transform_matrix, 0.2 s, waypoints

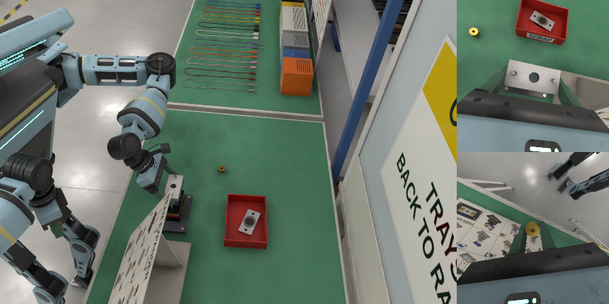R 329 -154 226, 0 0 -100, -81 59 0, 27. L 506 130 132, 59 15 -80, 25 -97 0, 92. Base. Camera 878 -524 1041, -21 68 -71, 94 33 4
right matrix: -0.587 -0.810 0.001 0.329 -0.810 0.587 -0.005 -0.154 0.003 -0.004 -1.000 0.226; gripper: 0.027
left matrix: 0.771 0.245 0.587 0.506 0.195 -0.969 0.148 0.130 0.606 0.000 -0.796 0.132; gripper: 0.092
base: 0.000 0.000 0.000

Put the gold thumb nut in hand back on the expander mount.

right matrix: -0.595 -0.804 0.002 0.328 -0.804 0.595 -0.005 -0.153 0.003 -0.004 -1.000 0.227; gripper: 0.021
left matrix: 0.767 0.249 0.592 0.506 0.198 -0.969 0.150 0.132 0.610 0.002 -0.792 0.126; gripper: 0.080
base: 0.001 0.000 0.000
